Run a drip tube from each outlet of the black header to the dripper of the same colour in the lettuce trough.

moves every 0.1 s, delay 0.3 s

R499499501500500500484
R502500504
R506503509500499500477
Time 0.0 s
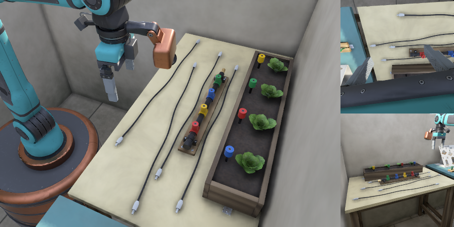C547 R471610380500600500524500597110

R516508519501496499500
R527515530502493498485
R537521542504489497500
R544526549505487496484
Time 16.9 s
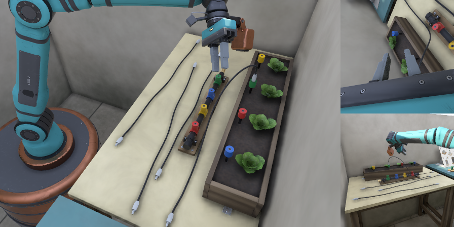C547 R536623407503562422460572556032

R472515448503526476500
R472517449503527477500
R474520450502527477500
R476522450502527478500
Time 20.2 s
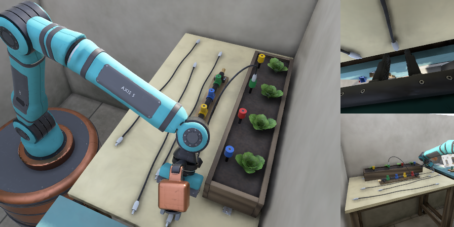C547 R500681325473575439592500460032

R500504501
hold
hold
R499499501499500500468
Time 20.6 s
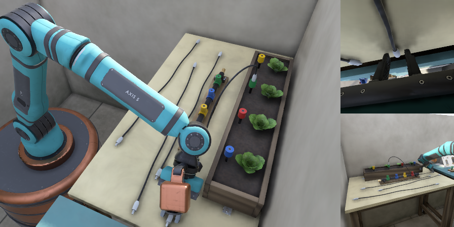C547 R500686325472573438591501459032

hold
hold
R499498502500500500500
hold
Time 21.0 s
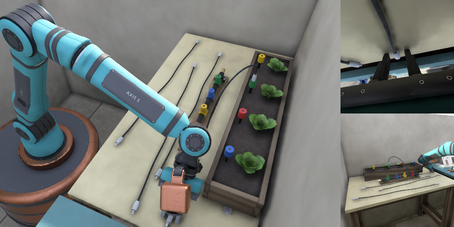C547 R500686325472573437591500459023

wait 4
R500499502
hold
hold
R500498502
hold
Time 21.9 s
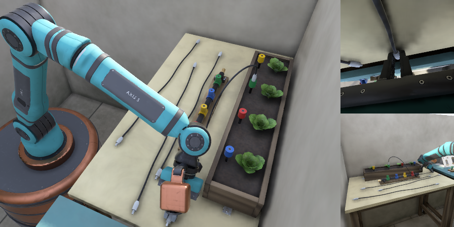C547 R500686325472572437591500459012

hold
hold
R498493505501500499500
R497487512502500497500
R497480528505501493500
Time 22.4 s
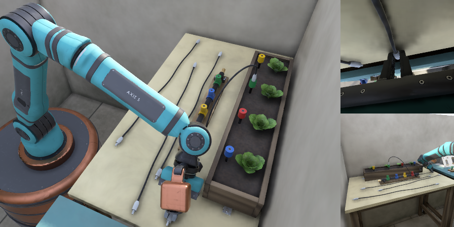C547 R500686326472572437591500459012

R498475546508503488500
R501475563512504484500
R504476574515505481500
R508478580517505479500
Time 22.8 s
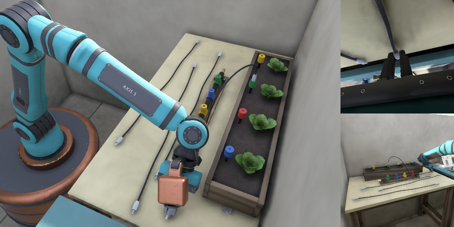C547 R500683330474576440591498459012

R512480583519505479500
R515482584519506479500
R518482584520506479500
R521483584520506479500
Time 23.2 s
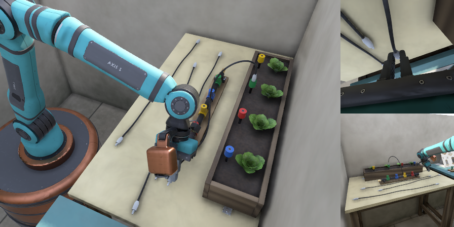C547 R502675354489588453587486452012

R523483583521506479500
R526484583521506480500
R528483582522506481500
R531483582522506481500
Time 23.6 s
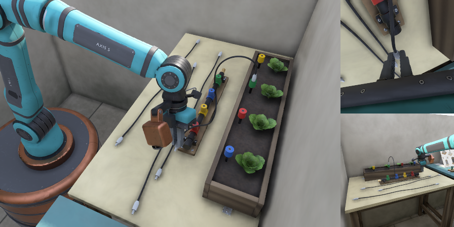C547 R508670380508596473579477443012

R533483581523506481500
R535484580523506482500
R538485579523506483500
R541486577524506483500
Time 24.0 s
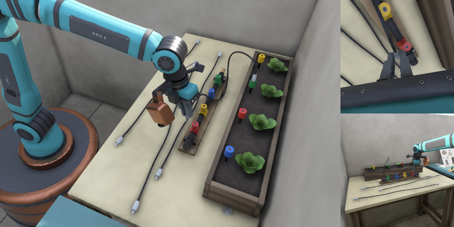C547 R517665407527596494569476432012

R543487576524506483500
R545489573525505483500
R546491568524505484500
R542496558523504485500
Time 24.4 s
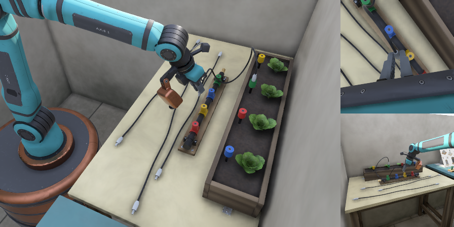C547 R530661432545588515560482422012

R537501547521503487500
R526505532516502490500
R517507520511502494500
R508505510
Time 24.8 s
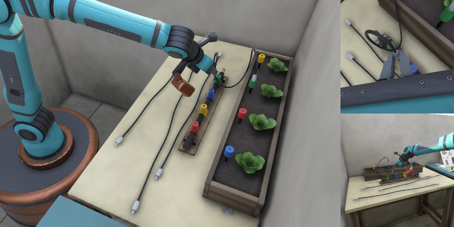C547 R544659454561573533553493416012

hold
hold
hold
hold
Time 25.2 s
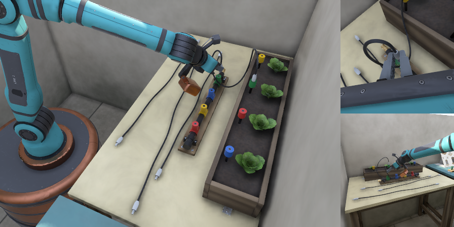C547 R550661460566564540551500414012

hold
R499499499
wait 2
R498504499
R497508500
R497510500
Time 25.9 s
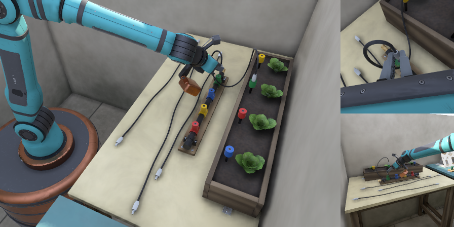C547 R550661460566564540551500414012

R498510500
R499509500
R499509500
R499509500
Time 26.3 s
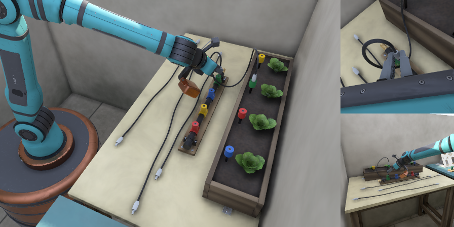C547 R549664460566564540551500414012

R499510500
R500513499499500501500
R500517499498500503500
R500517500
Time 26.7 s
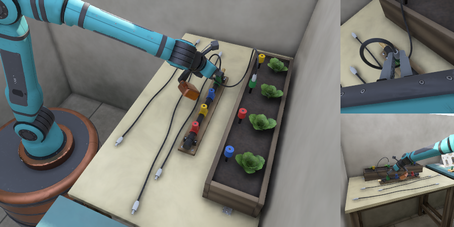C547 R549667460566563540551500414012

R500518500498500504500
hold
R500514499
R500513499498500503500
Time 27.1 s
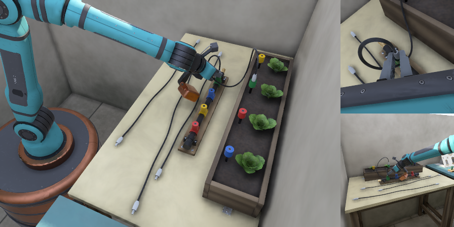C547 R549669460566563540552500414012

hold
hold
R500507499499500502500
R500502499499500501500
R500498499500500500500
R499496499
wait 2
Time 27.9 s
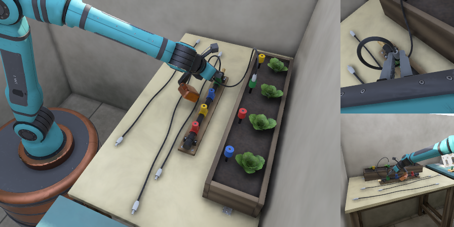C547 R549669460566564540552500414012

R498498500500500500500
hold
hold
hold
R499498500
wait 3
R499498500500500500520
hold
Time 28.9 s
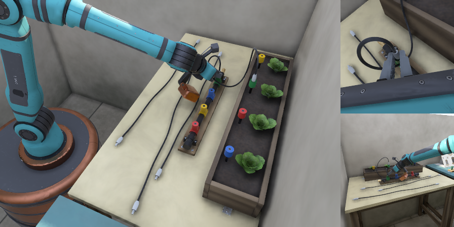C547 R549669460565564540552500415012

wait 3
R497496498
R493492495500500499500
R485485488
R475479481
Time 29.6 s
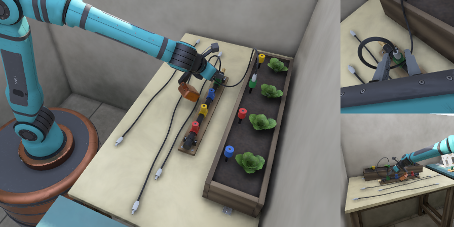C547 R549669461565564540552500415032

R467476472
R461475464
R460479457
R460484453499500501500
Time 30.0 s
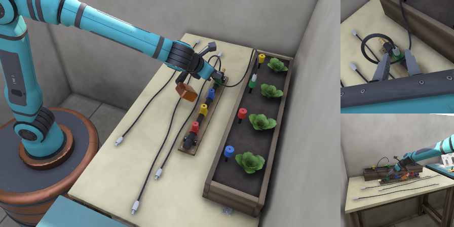C547 R546666458566564540552500415032

R462490449494499503500
R464496445488498507500
R465502442481496511500
R466507439475494515500
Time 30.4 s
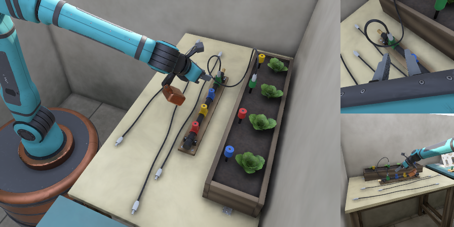C547 R533659445566564540552500415032

R467511437471492518500
R468513436470491520500
R469514435470491521500
R470515435471491522500
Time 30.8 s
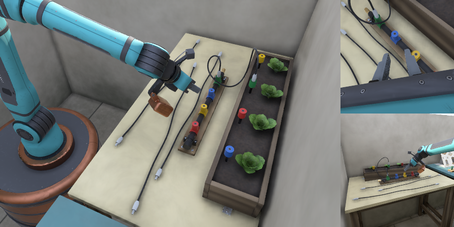C547 R522659427558576531556491418032

R471515434471490523500
R471516434472490524500
R472516434473489525500
R472517435474489526500
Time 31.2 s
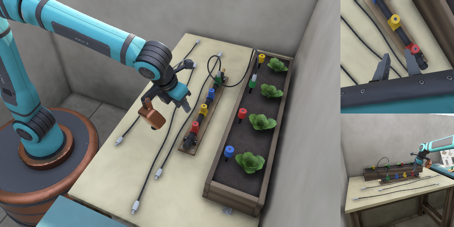C547 R512664406537593508567480429032

R472517437474489527500
R473518439475490527500
R476518446477491526500
R481518455480492524500
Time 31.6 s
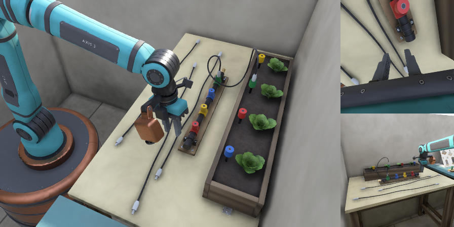C547 R502669385511598483581481444032

R486516468485493519500
R492514480
R495509489495498506500
hold
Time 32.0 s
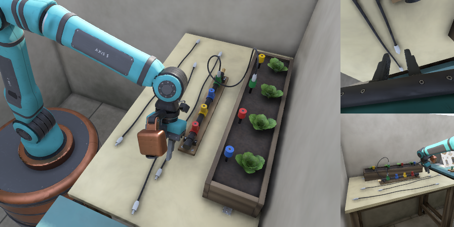C547 R494676365485589457590495458032

hold
hold
hold
R500505501
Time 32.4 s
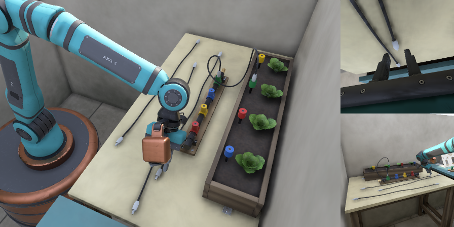C547 R492679361479585451592500460032

R499511501
R499515500500500501500
R499515500
R499513500
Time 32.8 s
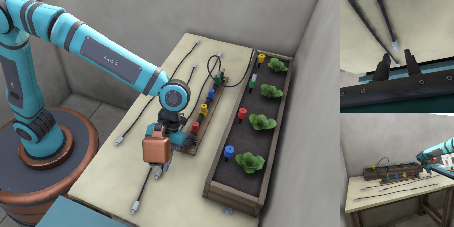C547 R492681361479585451592500460032

R499510501
R499506501
hold
hold
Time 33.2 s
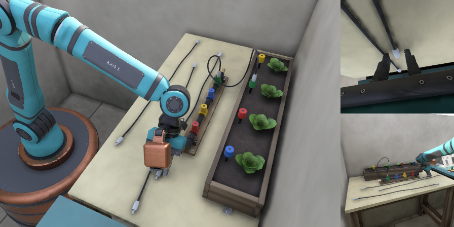C547 R492686361478584451592501460032

hold
R499499501500501500468
hold
hold
R500499500
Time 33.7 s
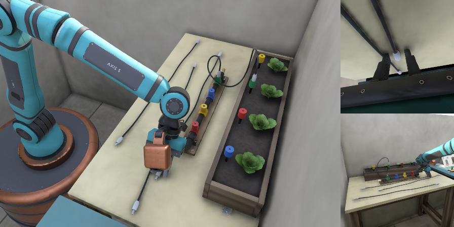C547 R492687361478584451592501460032

hold
hold
R501494501500500498500
R503489503501500496500
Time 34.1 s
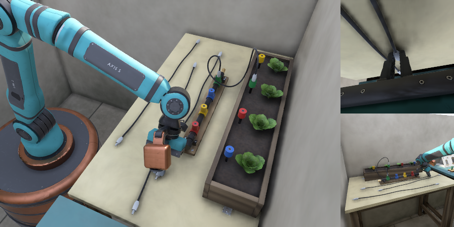C547 R492687361478584451591501459012

R511479507505502491500
R519471512509504486500
R530466516513507480500
R537464520516508476500
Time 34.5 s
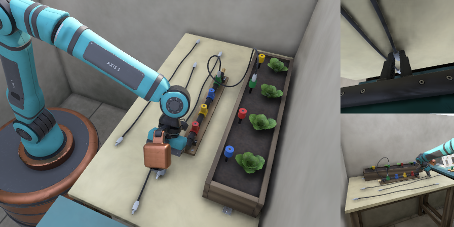C547 R493685361480585452591499459012

R543465522518509474500
R546465524520509473500
R548466525521510474500
R549467526522510474500
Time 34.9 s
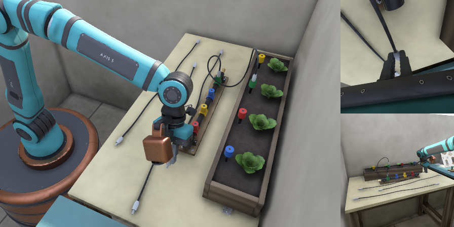C547 R502675366496594465586486451012

R549467526522510475500
R549468527523510475500
R549468527524510476500
R550467527525509477500
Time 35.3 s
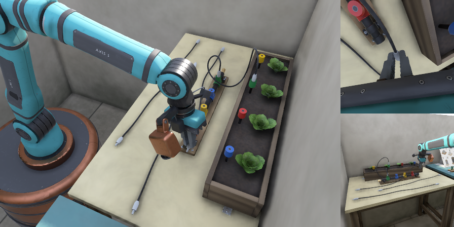C547 R518665374521597487574475438012

R550468528526509478500
R550468528527508478500
R549471528527508479500
R547474527527507479500
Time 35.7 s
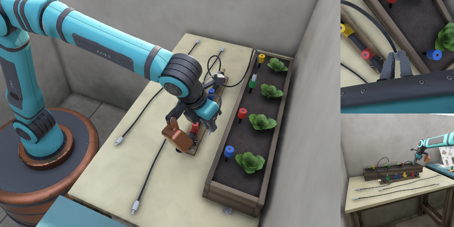C547 R534655383545589508560476424012

R542480525526506481500
R535487522524505483500
R525495517519504488500
R516500512512502492500
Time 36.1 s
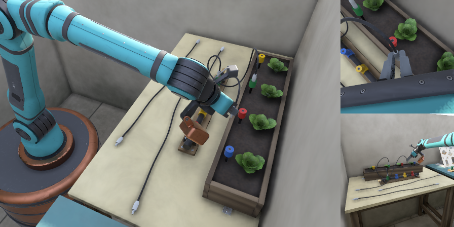C547 R550646391565571527549488414012

R508501507506501496500
hold
hold
hold
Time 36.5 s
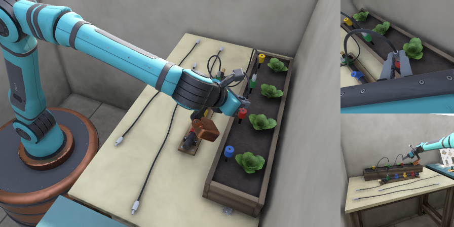C547 R559644397575555536544499410012

hold
hold
hold
hold
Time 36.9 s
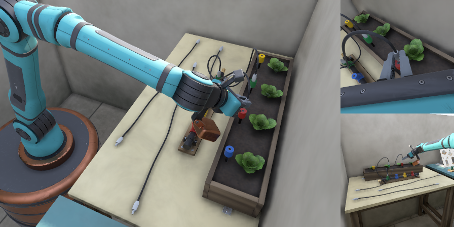C547 R559644397576554537544500410012

hold
hold
hold
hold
